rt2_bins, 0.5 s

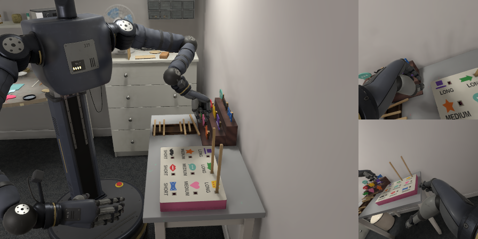R 545 -212 126, -39 80 -46, 88 47 8, 96, tips 15 -12 123, 21 106 124, 4 106 125, -13 107 122, -28 104 102. L 462 326 162, 27 -9 -96, -55 -83 -7, 2, tips 15 -34 125, 16 -59 125, 6 -43 74, -10 -40 66, -21 -39 59. Base. Camera 1164 -497 719, -64 62 -46, 70 71 -1

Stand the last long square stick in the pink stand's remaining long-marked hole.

0 128 128 128 128 128 128 0 128 128 128 128 128 128 128 128 128 128 128 128 128 128 128 74 171 111 178 176 143 250 128 128 128 128 128 128 128 128 128 128 128 128 128 128 128 128 128 128
